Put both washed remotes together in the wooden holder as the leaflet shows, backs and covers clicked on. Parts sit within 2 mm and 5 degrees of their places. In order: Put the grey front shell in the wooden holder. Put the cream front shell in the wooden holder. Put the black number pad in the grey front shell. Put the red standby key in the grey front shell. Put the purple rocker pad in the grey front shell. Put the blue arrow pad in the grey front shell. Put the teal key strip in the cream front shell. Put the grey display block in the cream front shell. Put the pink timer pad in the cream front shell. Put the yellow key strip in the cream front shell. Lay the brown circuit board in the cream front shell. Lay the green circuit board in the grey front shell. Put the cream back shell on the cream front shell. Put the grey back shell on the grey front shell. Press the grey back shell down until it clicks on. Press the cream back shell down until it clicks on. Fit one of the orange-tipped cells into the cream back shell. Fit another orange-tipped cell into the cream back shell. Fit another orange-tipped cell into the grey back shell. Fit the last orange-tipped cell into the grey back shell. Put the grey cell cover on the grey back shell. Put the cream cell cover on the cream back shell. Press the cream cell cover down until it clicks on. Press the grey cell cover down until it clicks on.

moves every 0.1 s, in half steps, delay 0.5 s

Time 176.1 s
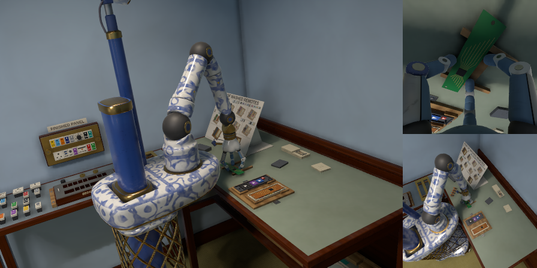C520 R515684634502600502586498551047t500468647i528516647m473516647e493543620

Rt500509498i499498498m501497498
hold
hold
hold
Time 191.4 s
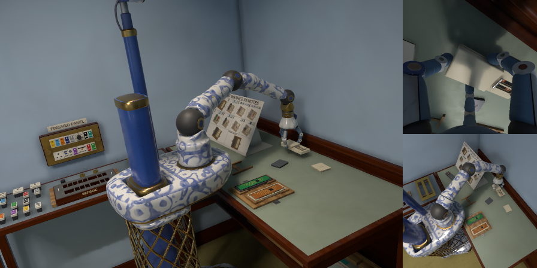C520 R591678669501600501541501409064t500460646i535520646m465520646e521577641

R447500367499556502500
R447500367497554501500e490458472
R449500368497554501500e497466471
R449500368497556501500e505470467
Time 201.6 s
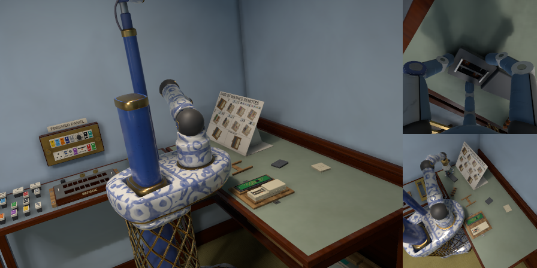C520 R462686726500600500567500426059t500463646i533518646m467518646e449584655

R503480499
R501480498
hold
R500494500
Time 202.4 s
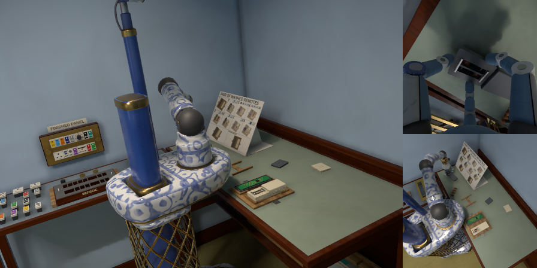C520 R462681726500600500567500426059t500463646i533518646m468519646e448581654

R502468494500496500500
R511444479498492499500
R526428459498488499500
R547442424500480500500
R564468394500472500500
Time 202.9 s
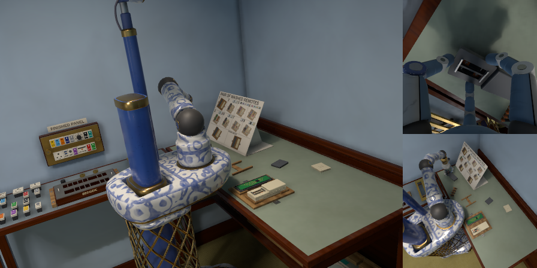C520 R462680726500600500567500426059t500463646i533519646m467519646e448580653

R572488380498468499500
R575496378496468498500
R575500378496468498500e539436458
R579500379498470499500e547442459
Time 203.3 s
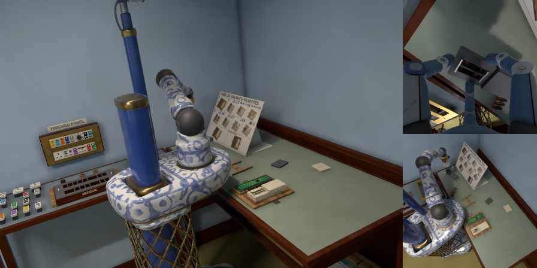C520 R468668718500600501574500433059t500463646i533519646m467518646e449565647

R583500381498470499500e557448463
R587500387498470499500e564456466
R580500401498470499500
R572500422496474498500
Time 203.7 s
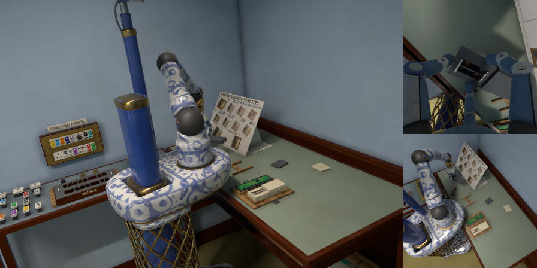C520 R483666693500600501587500452059t500463646i533519646m467518646e456548638

R553500446496480498500
R533500468498488499500
R515500485498494499500m512496497
hold
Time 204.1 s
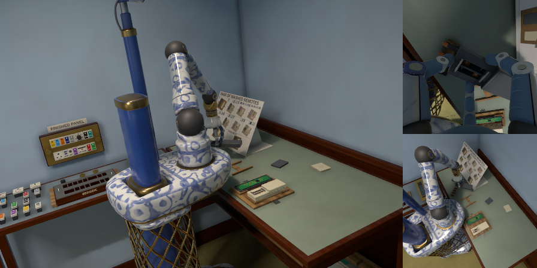C520 R500666670500600501596500472059t500463646i533519646m467518646e469538630

hold
hold
B499500500
B491501500
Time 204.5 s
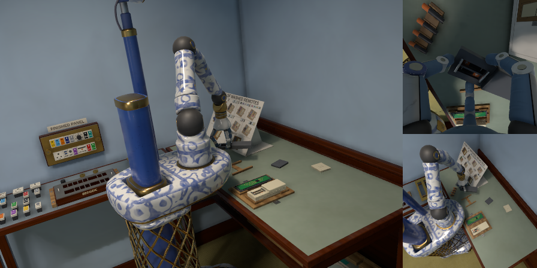C520 R508666662500600500598500482059t500463646i533519646m467519646e476536627

B478502500
B462504500
B451505501
B444506501
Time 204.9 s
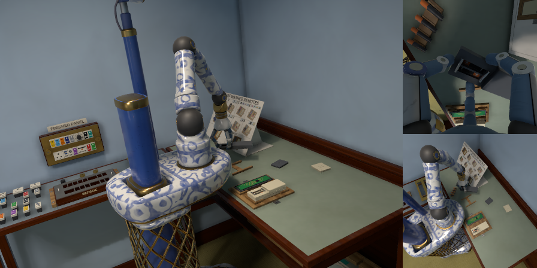C520 R508666661500600499598500482059t500463646i533519646m468519646e475536628

B444506500
B449505500
B460504500
B474502500
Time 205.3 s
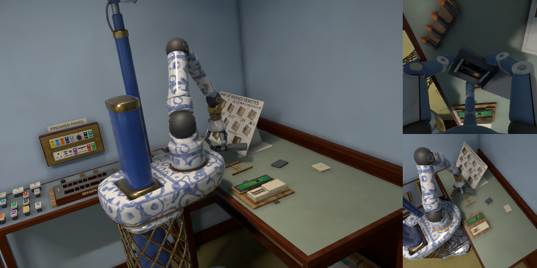C520 R496666655500600499598500482059t500463646i533519646m468519646e463536621

hold
Ri488496497
hold
hold
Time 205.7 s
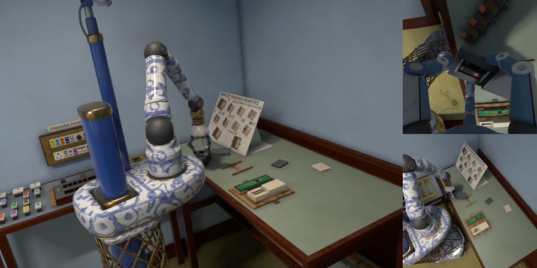C520 R476666645501600499598499482059t500463646i533519646m468519646e444536611

hold
hold
R503500499
R506498490500496500500
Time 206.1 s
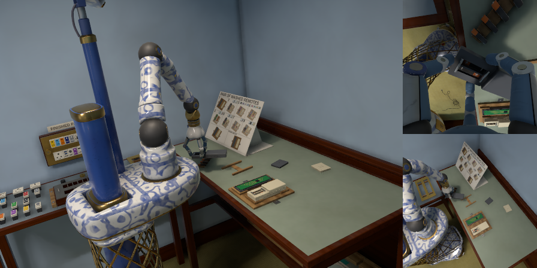C520 R475666644500600499598500482059t500463646i533519646m468519646e442536610

R515496476500490500500
R530498454500484500500
R548500433500480500500
R566500410500476500500
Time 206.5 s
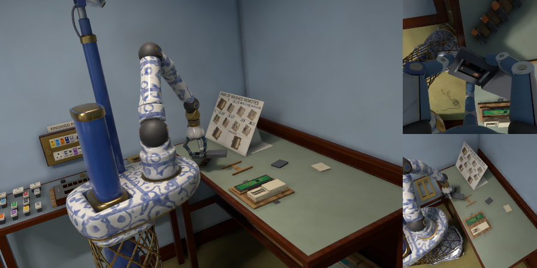C520 R475666644500600499598499482059t500463646i533519646m468519646e442536610

R572500396500472500500
R577500389500470500500
R577500389498470499500
R579502390498470499500
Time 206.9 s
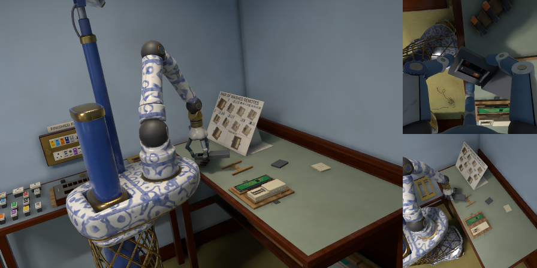C520 R481666635500600500600500492059t500463646i533519646m468519646e448534606

R576502391498470499500
R578504392498470499500
R574510396498472499500
R564528410498474499500
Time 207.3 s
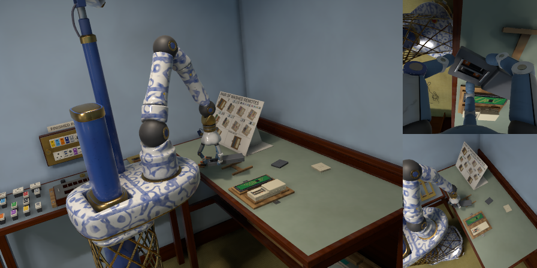C520 R497666612500600500599500513059t500463646i533519646m468519646e462530595

R551542430499480497500
R531542457499488497500
R516530478498494499500
R505516493
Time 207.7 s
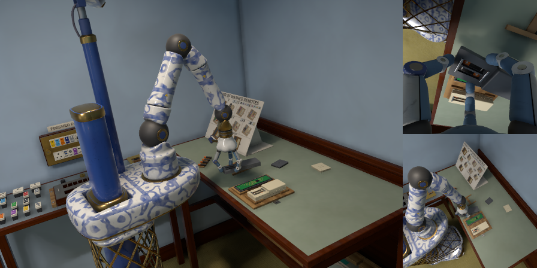C520 R513667589499600500594501534059t500463646i533519646m468519646e476531584

hold
R500500500501500498500
hold
hold
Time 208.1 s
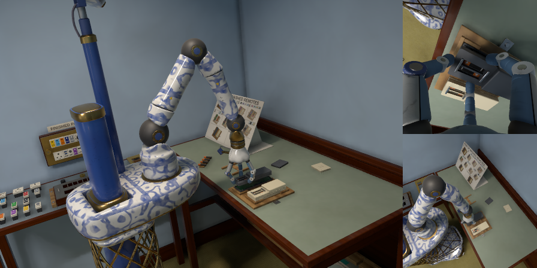C520 R520675579500600500590500544059t500463646i533519646m468519646e488537579

hold
R499502502
R501506503
R503510503502500501500
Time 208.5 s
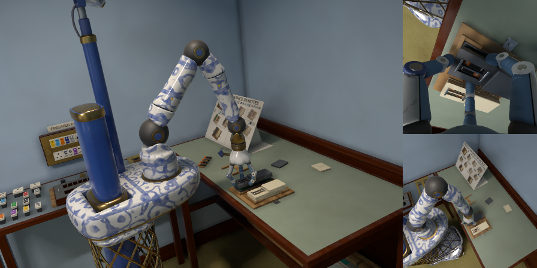C520 R520676579500600500590500544059t500463646i533519646m468519646e489537578

R503510503
R502506501
R500504500
hold
R503502499
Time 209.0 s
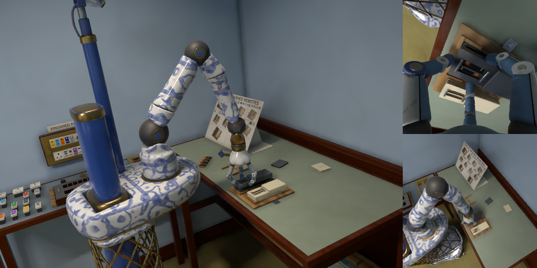C520 R520678579500600500590500544059t500463646i533519646m468519646e490538578

hold
hold
R500502500
R498504499t500504499i490497498m509496498
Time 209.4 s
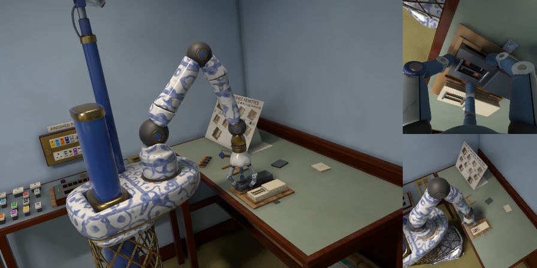C520 R521679579500600501590500544059t500463646i533519646m468519646e492539578

Rt500501500i497499500m503499500
Rt500499500i501500500m499500500
Rt500499500i501501500m499501500
Rt500498500i502501500m499501500
Rm499501500
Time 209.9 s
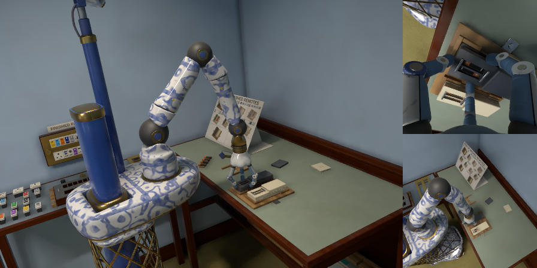C520 R521679579500600501590500544059t500463646i533519646m468519646e492540578

hold
hold
R500492500t500499500
R500484500t500498500m499500500
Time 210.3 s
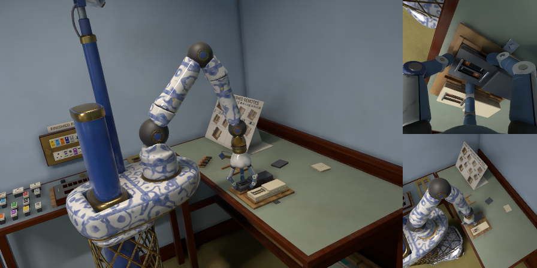C520 R521680579500600501590500544063t500462646i535520646m466520647e492540578

R499480502
R500480500
R500480500
R502482501t500502500i498499500m502499500
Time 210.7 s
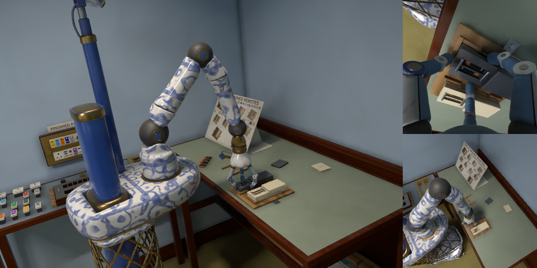C520 R521679579500600501590500544065t500461646i535521646m465521647e492539578

R508488506t500508500i493496500m507496500
R518494510t500511500i490494500m510494500
R534496517t500511500i490494500m510494500
R546496524500498500500t500501500i499499500m502499500
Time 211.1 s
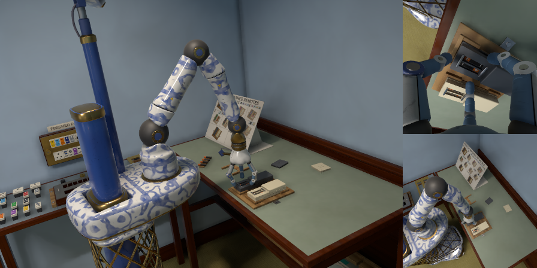C520 R521675579500600501590500544066t500459646i535521646m464521647e488536578

R553500529t500504499i495497498m506496498
R553504529t500504500i497498500m504498500
R541504521t500502500i497498500m503498499
R525504513t500504499i494497499m506497498e507514518
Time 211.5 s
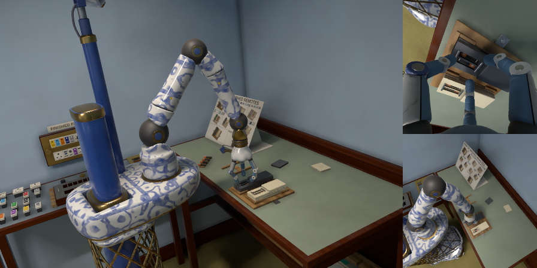C520 R525673581500600500590500544046t500469646i527516646m473516647e488537579

R513506505t500502501i499499501m501500501e505510513
R503510503t500502500i498499500m502499500e507508505
R500512500t500500501i501501501m498501501e508506501
R500514500e508508501
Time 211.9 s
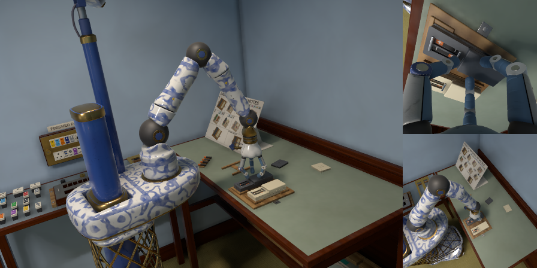C520 R535674587499600500589501545037t500473646i523514646m477513646e492541583

R499518497498498499500i501501501e510510502
R501522498i502501502
R501526498498500499500
R501530498t500501500i500499501m502498499
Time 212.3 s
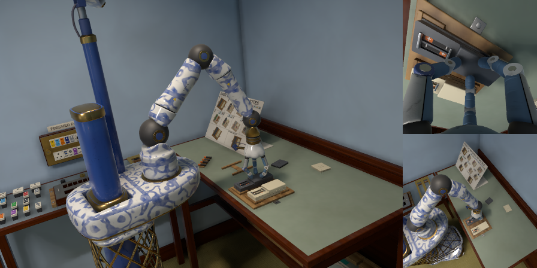C520 R536675588500600501589500545033t500475646i521512646m479512646e493542585

Rt500505499i496497499m507496498
Rt500508498i491495498m511494496
R500520500
R502508501m505497498
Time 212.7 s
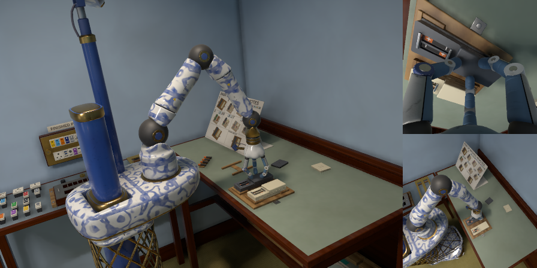C520 R536675588500600501589500546034t500475646i521513645m478513646e493543585

R504496502
R502486501t500500501i501500501m498501501
R500480500t500491503i510505504m489506504
R500480500t500492503
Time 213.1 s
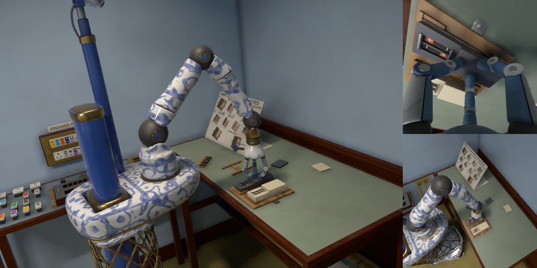C520 R536676587498600500589501546019t500480643i515509643m487508643e494543585

R500490500
Rm497502501
R500500500
R500504500
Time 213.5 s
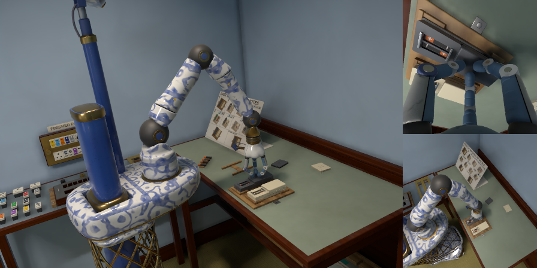C520 R536674588500600500589500546019t500480644i515509644m486508644e492542585

R501510498
R501512498
R498512499500502500500
R500514500
R500516500
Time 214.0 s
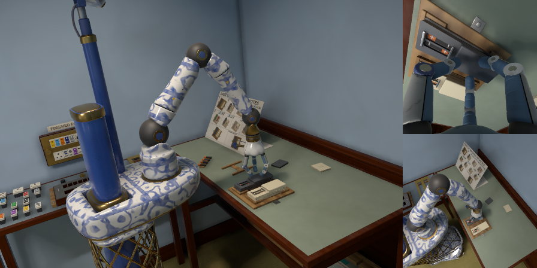C520 R536672588500600500589500546035t500475647i522513646m478513646e491541585

R500520500
R500528500
R500534500i500500502
R500540500
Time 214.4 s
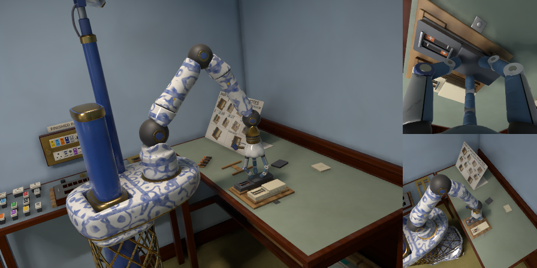C520 R536675587500600500589500545034t500475647i522513646m478513646e493542585

R500542500i500500504
R500540500t500499502
R500532500
R500518500t500499503i501501505
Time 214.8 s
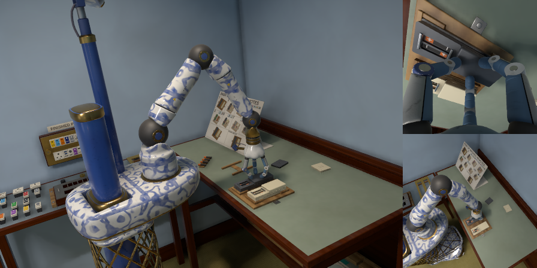C520 R536675587500600501589500545034t500475645i522513644m478513646e494543585

R498506499
R498496499t500500502
R498488499
R500484500t500500499
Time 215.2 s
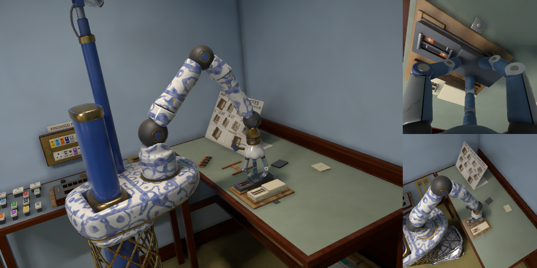C520 R536675587499600501589500545034t500475645i522512644m478512646e494543584

R500488500i500500499
Rt500500499i499499498
hold
hold
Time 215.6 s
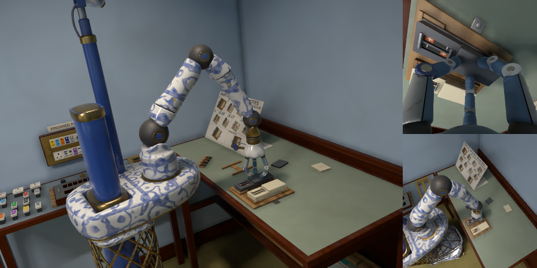C520 R536674587499600501589500545035t500474648i522513648m478513646e492542584

R500506500i500500499
R500510500500498500500
R500514500
R500514500
